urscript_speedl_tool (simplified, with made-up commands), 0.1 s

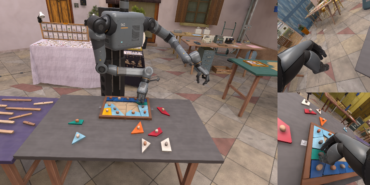R 71 629 1001, 0 100 0, -40 0 -92, 19, tips 16 29 124, 25 65 125, 6 64 124, -14 42 57. L 548 523 1156, 1 100 -1, -85 1 53, 27, tips 17 -25 123, 25 -68 125, 6 -69 125, -13 -40 67. Base. Camera 674, 3 49 87, 100 -6 0

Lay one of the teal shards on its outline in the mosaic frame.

right: speedl(in_tool([0.069, 0.176, -0.101, 0.09, -0.02, -0.71]), a=5)
right: rq_move(179)
right: set_thumb([0.000, 0.000, 0.000])
right: set_index([0.000, 0.000, 0.000])
right: set_middle([0.000, -0.027, -0.002])
right: set_ring([0.001, 0.003, 0.029])
left: speedl(in_tool([0.000, 0.000, 0.000, 0.00, 0.00, 0.00]), a=5)
left: rq_move(184)
left: set_thumb([0.000, 0.000, 0.000])
left: set_index([0.000, 0.000, 0.000])
left: set_middle([0.000, 0.000, 0.000])
left: set_ring([0.000, 0.000, 0.000])
set_base([0.000, 0.000, 0.00])
